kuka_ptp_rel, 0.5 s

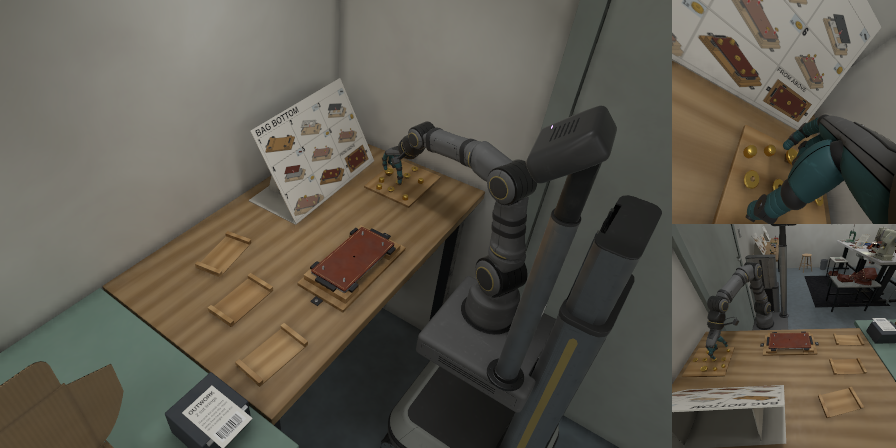R joints 25 2 6 101 -4 40 7, 495 -148 81, 0 0 -100, 92 -40 0, 47, tips 13 -3 104, 13 76 103, 5 36 63. Torso joints 342. Base. Camera -179 1008 1006, 46 -60 -65, -79 -62 1

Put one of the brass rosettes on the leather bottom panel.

PTP_REL {A1 0.00, A2 0.61, A3 -0.12, A4 1.67, A5 -0.19, A6 -2.28, A7 0.13}
GRIP(21.8)
SET_thumb({thumb_x 0.5, thumb_y 15.0, thumb_z -9.4})
SET_index({index_x 0.0, index_y -7.7, index_z -4.5})
